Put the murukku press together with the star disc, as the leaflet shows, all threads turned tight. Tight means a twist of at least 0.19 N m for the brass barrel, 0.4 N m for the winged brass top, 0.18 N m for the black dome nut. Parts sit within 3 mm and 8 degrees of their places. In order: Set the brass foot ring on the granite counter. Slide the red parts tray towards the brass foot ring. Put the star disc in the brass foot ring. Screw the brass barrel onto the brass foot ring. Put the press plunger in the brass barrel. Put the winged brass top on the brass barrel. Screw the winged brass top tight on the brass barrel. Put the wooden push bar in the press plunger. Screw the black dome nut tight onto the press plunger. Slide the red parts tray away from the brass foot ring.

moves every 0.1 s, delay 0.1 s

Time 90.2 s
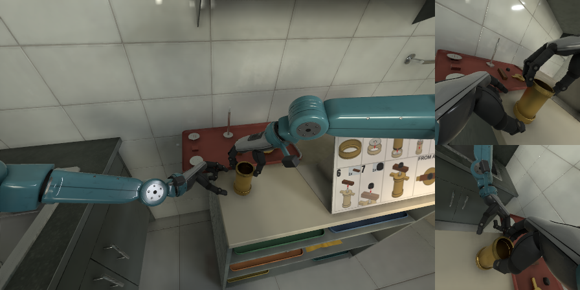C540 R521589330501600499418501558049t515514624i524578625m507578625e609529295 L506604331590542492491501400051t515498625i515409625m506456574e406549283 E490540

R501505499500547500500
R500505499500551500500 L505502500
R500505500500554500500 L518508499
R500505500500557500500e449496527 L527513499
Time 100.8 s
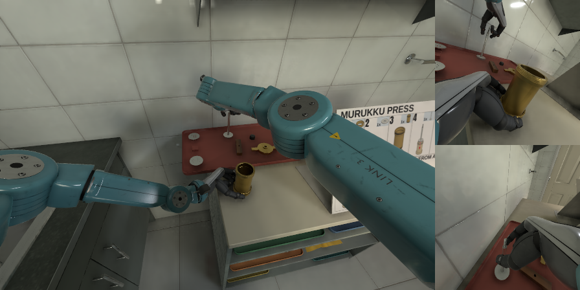C540 R513582402487582556597500522016t515525624i515568625m506544574e536538310 L520611330590542493492501400037t514490624i514423625m506455562e419553288 E490540

Rt500505500i500496500
Rt500506500
Ri500495500
Rt500505500i500495500
Rt500504500i500495500
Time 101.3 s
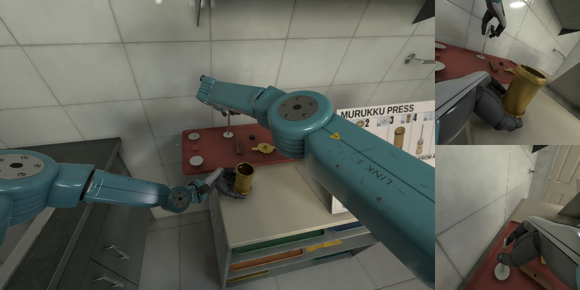C540 R513582402487582556598500522008t515530624i515564625m506544574e536538310 L520611330590542493492501400037t514490624i514423625m506455562e419553288 E490540

Rt500504500i500495500
Rt500505500i501495500
Rt500505500i501495500
Rt500501500i500498500
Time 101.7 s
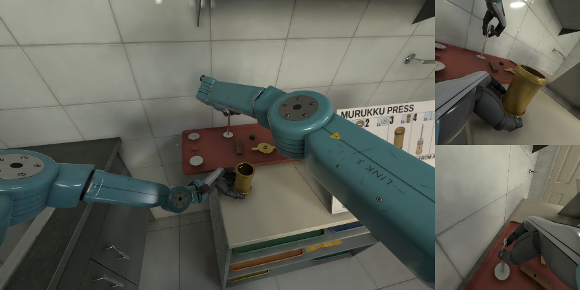C540 R513582402487582556598500522002t515535624i516559626m506544574e536538310 L520611330590542493492501400037t514490624i514423625m506455562e419553288 E490540

Rt500504498i500495498m500500499
Rt500508497i501491497m500500497
Rt501510497i502491497
R500500500t501510497i502491497m500500497
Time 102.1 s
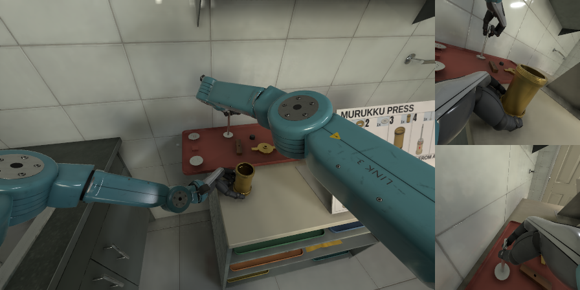C540 R513582402487582556598500522000t515536624i516556626m506544574e536538310 L520611330590542493492501400037t514490624i514423625m506455562e419553288 E490540

R500498500500499500500i501491497m500500497
R501494499i501490496m500500497
R501488497500497500500m500500497e517492505
R501483494500495500500t502510497m500500497
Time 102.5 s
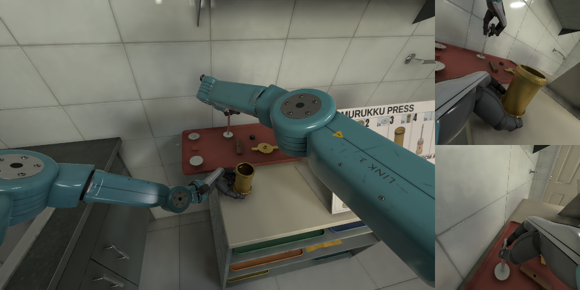C540 R513581401487582556597500523000t515537624i516556625m506544569e537537310 L520611330590542493492501400037t514490624i514423625m506455562e419553288 E490540

R502477490500493500500m500500497
R503473485500490500500m500500497
R504471479500487501500
R505471475499485501500m500500497
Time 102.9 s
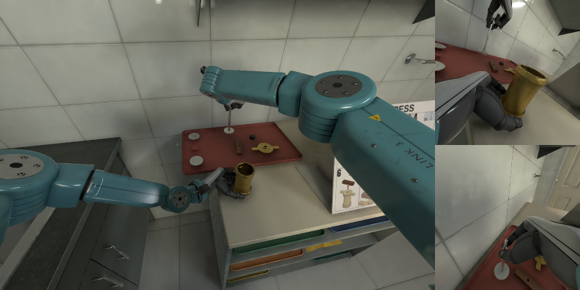C540 R514572397481582555594500533000t515537624i516556625m506544566e551529312 L520610330590542493492501400037t514490624i514423625m506455562e419553288 E490540

R506472470499483500500e549473492
R506474467499481500500
R506478465499480500500
R506481465499480500500
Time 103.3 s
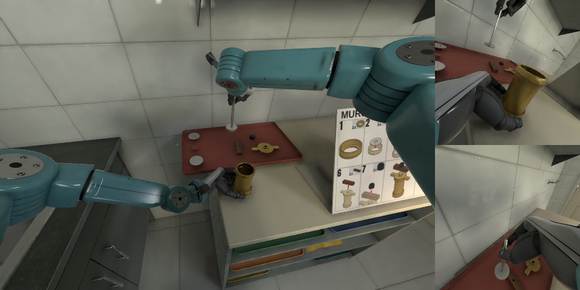C540 R515561385469582549584500554000t515537624i516556625m506544563e571518309 L520610330590542493492501400037t514490624i514423625m506455562e419552288 E490540

R506484466499480500500
R505487469499480500500e537494484
R505490471499480500500e535496483
R504493472500480500500
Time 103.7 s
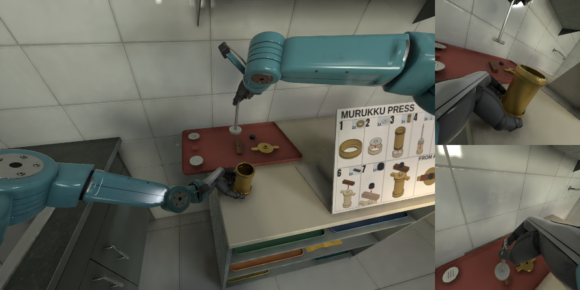C540 R517554370456582538565500576000t515537624i516556625m506544563e588515303 L520610330590542493492501400037t514490624i514423625m506455562e419552288 E490540

R504496474500480500500
R504499475499480500500
R504501475499480500500
R504503474500480500500
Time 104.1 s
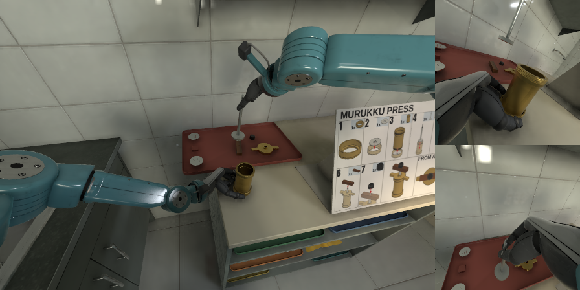C540 R519552358448582524541500591000t515537624i516556625m506544563e602517297 L520611330590542493492501400037t514490624i514423625m506455562e419553288 E490540

R504504471500481500500
R504505469499482501500
R504505469499484501500e519506482
R504505470499487500500e517504483
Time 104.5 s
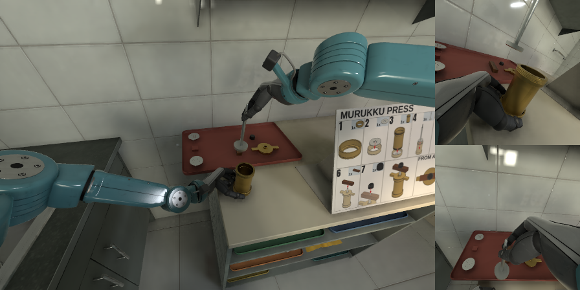C540 R520553346443582509515500599000t515537624i516556625m506544563e612522290 L520611330590542493492501400037t514490624i514423625m506455562e419553288 E490540

R503504472500489500500
R503503476500491500500
R502503481499494500500
R502502487499497500500
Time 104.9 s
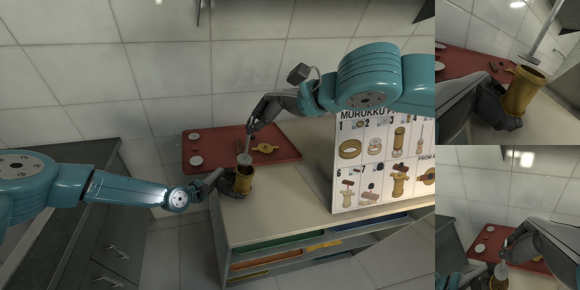C540 R522555333442582499498500600000t515537624i516556625m506544563e619524284 L520611330590542493492501400037t514490624i514423625m506455562e419553288 E490540

R501501493
R501500497500499500500
R500500499
hold
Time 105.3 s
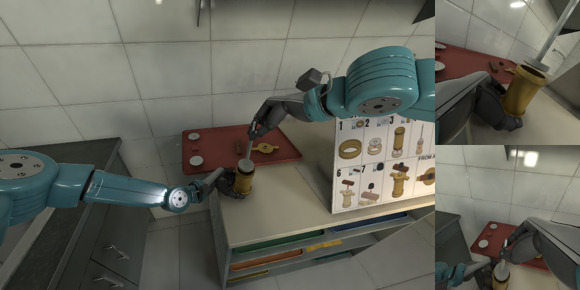C540 R522556329442582497495500600000t515537624i516556625m506544563e620525282 L520611330590542493492501400037t514490624i514423625m506455562e419553288 E490540

hold
R499502500499500499500
R498503500499500498500t502511496m500501500
R498504500
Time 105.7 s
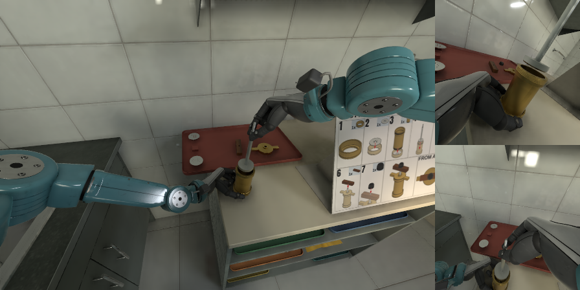C540 R522556329443582497495500600000t515537624i516556625m506544563e620525282 L520611330590542493492501400037t514490624i514423625m506455562e419553288 E490540

R499503501
R500503500
R500503500
R500504500
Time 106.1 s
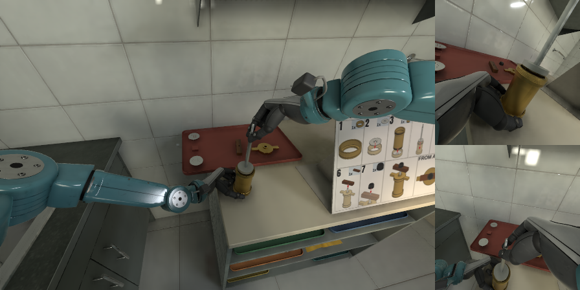C540 R521557329444583496495501600000t515537624i516556625m506545563e619525283 L520611330590542493492501400037t514490624i514423625m506455562e419553288 E490540

R500504501
R500503500
hold
R500500500
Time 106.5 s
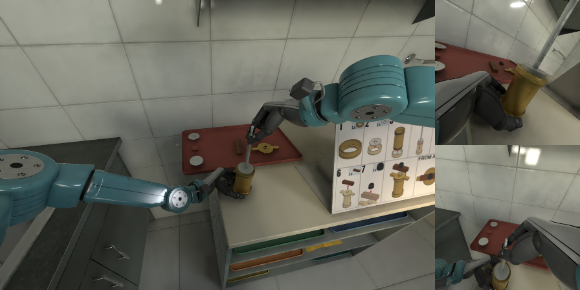C540 R521559329444583496495501600000t515537624i516556625m506545563e619526283 L520611330590542493492501400037t514490624i514423625m506455562e419553288 E490540

hold
hold
R500504500
R500510500501500500500
R500519500
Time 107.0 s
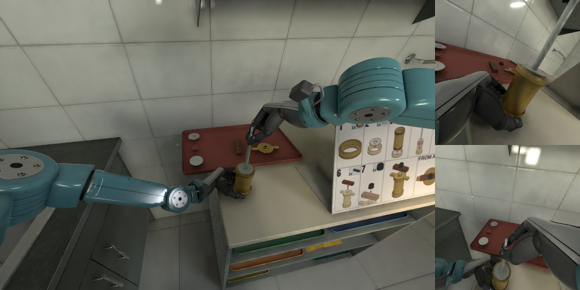C540 R521560329444583496495501600000t515537624i516556625m506545563e619526283 L520611330590542493492501400037t514490624i514423625m506455562e419553288 E490540

R500527500
R500532500
R500534500
R500530500e500508502
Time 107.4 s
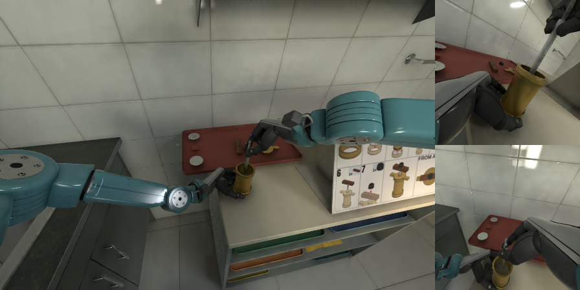C540 R521572329444583497494500600000t515537624i516556625m506545563e620531284 L520611330590542493492501400037t514490624i514423625m506455562e419553288 E490540

R501524500
R500516500
R500512500
hold
